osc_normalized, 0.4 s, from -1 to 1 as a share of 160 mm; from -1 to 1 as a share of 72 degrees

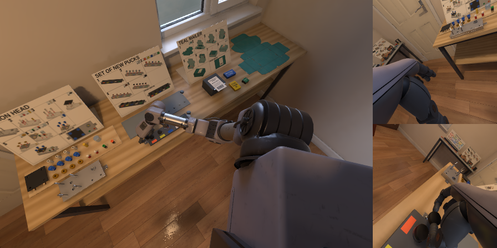R 482 -312 42, 10 2 -99, 53 84 7, 13, tips 15 27 108, 22 65 109, 5 45 63, -12 43 56, -28 40 51. L 320 309 187, 0 0 -100, -100 0 0, 96, tips 15 12 123, 26 -105 124, 5 -106 125, -16 -106 122, -40 -102 103. Base. Camera 176 -61 865, 11 -43 -89, -97 -25 0

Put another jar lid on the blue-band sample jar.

[-0.352, -0.432, 0.016, -0.044, -0.091, 0.482, 1.00, 0.000, 0.000, 0.000, 0.000, 0.000, 0.000, 0.000, 0.000, 0.000, 0.000, 0.000, 0.000, 0.000, 0.000, 0.000, 0.000, 0.000, 0.000, 0.000, 0.000, 0.000, -1.00, 0.000, 0.000, 0.000, 0.000, 0.000, 0.000, 0.000, 0.000, 0.000, 0.000, 0.000, 0.000, 0.000, 0.000, 0.000, 0.000, 0.000, 0.000]
